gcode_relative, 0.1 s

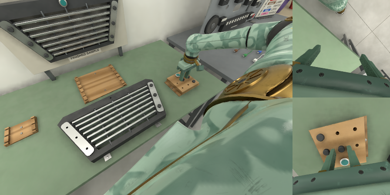R 336 -574 53, 0 -1 -100, 17 98 -1, 32. L 313 328 131, 1 0 -100, -33 94 0, 110. Base. Head -44 53. Camera 110 -52 545, 44 -42 -80, -69 -72 0

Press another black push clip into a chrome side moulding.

T1 G91 G1 X-0.4 Y0.2 Z-1.4
T2 G91 G1 X0.0 Y0.0 Z0.0 A0.0 B0.0 C0.0 S110.0
